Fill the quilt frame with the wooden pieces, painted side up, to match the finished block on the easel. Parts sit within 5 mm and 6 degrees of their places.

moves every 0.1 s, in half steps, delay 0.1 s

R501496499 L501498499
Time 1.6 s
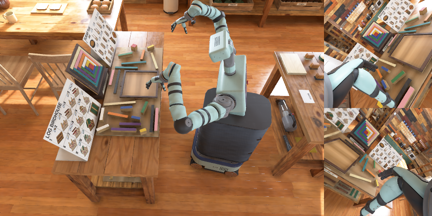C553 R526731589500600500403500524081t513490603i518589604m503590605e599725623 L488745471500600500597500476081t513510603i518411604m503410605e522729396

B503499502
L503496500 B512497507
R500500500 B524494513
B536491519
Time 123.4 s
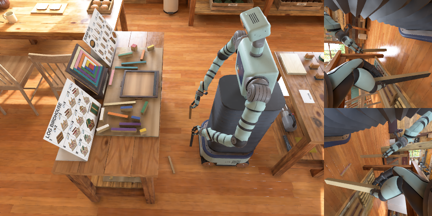C553 R557880536442581499495496400007t514529604i520549606m504550605e617793599 L557885476443582501495498400008t512471604i518451605m504450605e610795412

R511534488
R507514493
hold
R500498500
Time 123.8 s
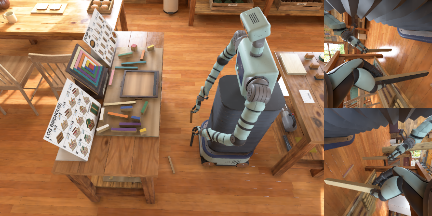C553 R560889533442581499495496400007t514529604i520549606m504550605e616797591 L558887477443582501495498400008t513471604i518451605m504451605e610796414

hold
hold
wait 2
R503500500 L501500501
R503510500e500512500 L503508500e496510499
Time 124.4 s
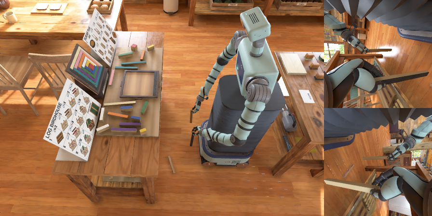C553 R560890533442581499495496400007t514529604i520549606m504550605e616797591 L558887477443582501495498400008t513471604i518451605m504451605e610796414

R503520500e503526503 L503520500e496524496
R503530500499502499500e505538507 L503532500499500499500e498538493
R503540500e503546506 L503540500e500546494
R503548500500500500500e500550500 L503548500500500500500e497550497
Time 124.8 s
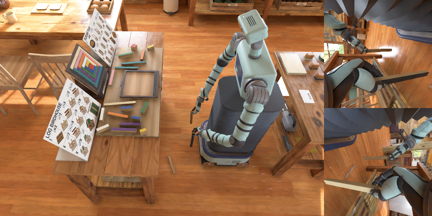C553 R560895533443582499495496400007t514529604i520549606m504550605e616802591 L558892477444583501495498400008t513471604i518451605m504451605e610801414

R501548501e500550500 L503548500e496550499
R503544500t501522490i497483492m500492496e500550503 L503544500e497548497
R503540500500500500500e502548504 L503540500500500500500e500548494
R501536501e503546508 L501536501e501546493
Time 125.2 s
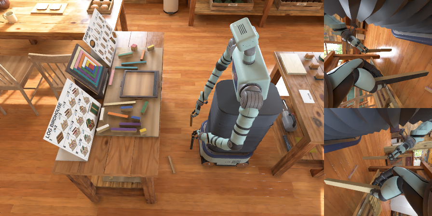C553 R561906533443582499495496400007t514529604i521548606m504550605e616813591 L559904477444583501494498400008t513471604i518451605m504451605e609812414

R500536500t502519492i495492496m501487494e503546508 L501536501e502548491
R501538499t501515493i496496498m501487494e502548507 L501538499e504548493
R503536500e502548510 L501536499e502548491
R501536501t502514494i498494497e502548510 L500536500e502548491
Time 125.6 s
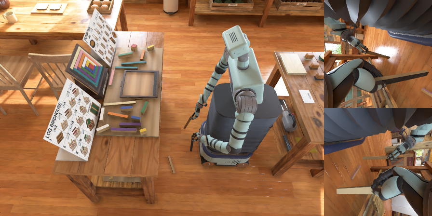C553 R561915533443582499495496400000t512536602i519539602m503553606e617824593 L559913477444583501494497400007t513471604i518451605m504451605e610822412

R501538501t503511496i499496498e502548507 L501538501e501550493
R500538500t503508498i499498500m501488495e502548507 L500538500e501548493
R500536500e502548507 L500536500e501548493
R500536500t502510496e502548507 L500536500e501548493
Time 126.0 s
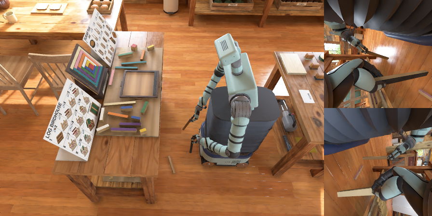C553 R561924533443582499495496400000t511534603i518538602m503553606e617834595 L559922477444583501494497400007t513471604i518451605m504451605e610833410

R500534500t504512495e503548508 L500534500e502548491
R500534500i500499499e502548507 L500536500e502548491
R497534500t504513495e500548508 L500534500e501548493
R497532500t504512496m502489496e500546508 L499532501e501546490
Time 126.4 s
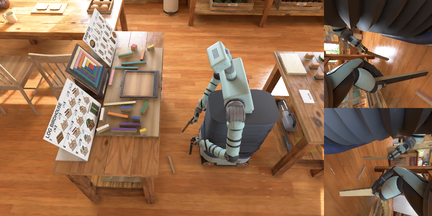C553 R561933533443582499495496400000t510534603i517538602m502553606e618845597 L559931477444583501494497400007t513471604i518451605m504451605e611844408

R497528500500500503500t504512495e502546513 L497528500e501546490
R497518500e503540514 L496518499500500503500e502540486
R497506500t504514494i499497498m501488494e500522508 L496506499e500522492
R497498500500500503500t505517492i499495497m500486493 L497498500500500503500t502478491e497506497
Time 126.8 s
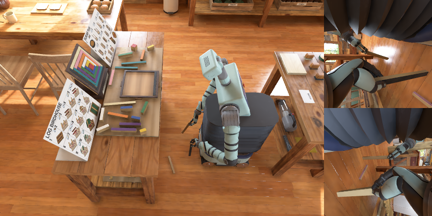C553 R560939533443582499495496400000t510535603i518538602m504554607e619855600 L559937477444583501494497400007t513471604i518451605m504451605e611854406

Rt504511496i499499500m500488495 L501496501e497498503
Rt504511496i500499500
hold
hold
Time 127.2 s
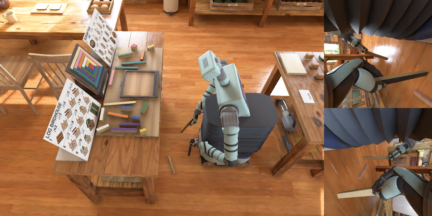C553 R560939533442581500495496400000t510534603i517538602m503554607e619855600 L558937477443582501494498400007t513471604i518451605m504451605e611854405

Rt504513495i500497499 B502501502
Rm501488495 B512503511
Rt503512496m501487495 B525507523
L499502499501500499500 B537511535
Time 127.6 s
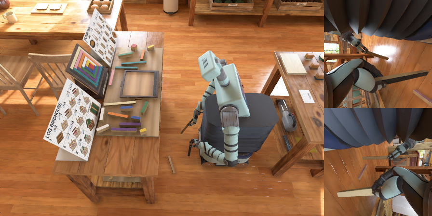C553 R557939532441581499496496400000t510534603i518538602m503554607e615855599 L556937476442582500496497400007t513471604i518451605m504451605e610854405

Rt503512495 L499502499 B547515544
Rt503513495 B554517549
B556518551
B554517550
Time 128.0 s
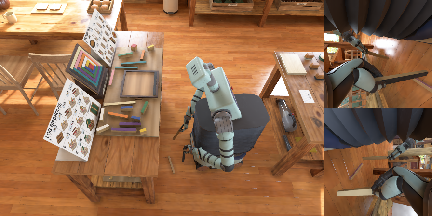C553 R534939515442581491509496401000t510534603i518538602m504553607e584855589 L540937459443582493509498400007t513471604i518451605m504451605e603854395

B548515546
B540513538
B529509527
B515504514
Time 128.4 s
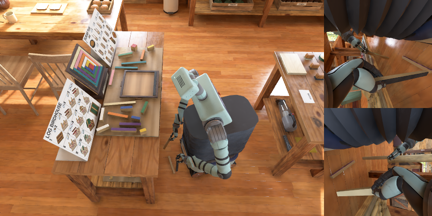C553 R512940493444581484523496403000t510534603i518538602m504553607e551855573 L526937438445582486522498403007t513471604i518451605m504451605e597854384

hold
hold
hold
hold
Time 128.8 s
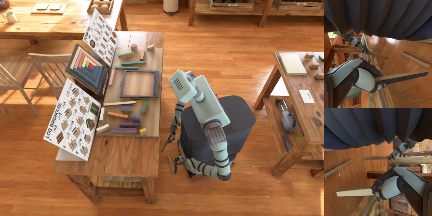C553 R509939489444581482525496403000t510534603i518538602m504553607e546855570 L524937435445582484525498403007t513471604i518451605m504451605e597854382

hold
hold
L501498501
R503504503500500497500 L504508501500502500500
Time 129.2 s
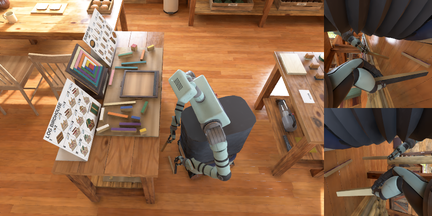C553 R509939489445581482525496403000t510534603i518538602m504553607e546855570 L524937435445582484525498403007t513471604i518451605m504451605e596854382

R504514504503498494500 L504518501500504500500t501478491
R509526505504498490500 L507532501500506500500
R513534506505498486500 L513544504500508500500
R515538508506496484500i499497499m500486494 L512546505500508500500
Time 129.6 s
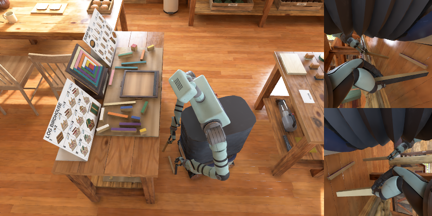C553 R511944490450585483526496403000t510534603i518538602m504553607e543856569 L526943435445582486521498402008t512471604i518451605m503451605e594855383

R512538508506496484500t504516494i499495498m500485493 L509542505500506500500
R509534505504498487500t504518492i499494496m501484492 L505536507
R507530501502498491500t504519491i499493496 L502532504
R506526497t504520491i499493496m501484492 L500530506
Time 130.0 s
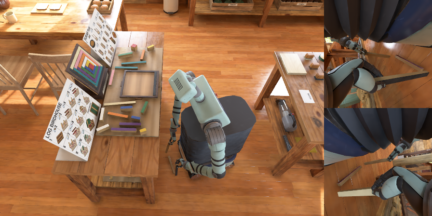C553 R513953491459590485528496404000t510534603i518537602m504553607e535857565 L527953436444582488518498402008t512471604i518451605m503451605e589859387

R503526497 L500526506
R503524494 L499520504
R501522496 L499512504
R501516496 L501504501
